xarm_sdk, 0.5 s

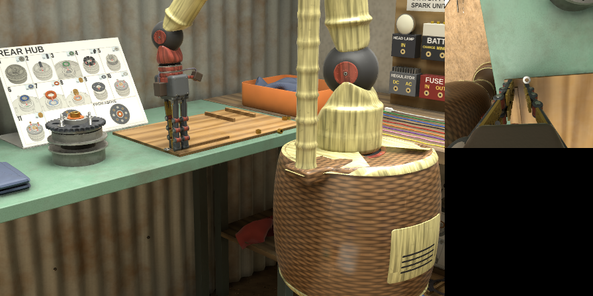R 404 261 872, -8 -1 -100, 99 5 -8, 24. Base. Camera -975 1071 1306, 79 -55 -27, -57 -82 -1
arm.set_servo_cartesian([404.1, 260.6, 871.9, -175.1, 0.3, 93.1])
arm.set_gripper_position(157)
base.move(0.0, 0.0, 0.0)

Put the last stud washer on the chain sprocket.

arm.set_servo_cartesian([413.4, 270.1, 882.4, -181.1, 0.5, 59.5])
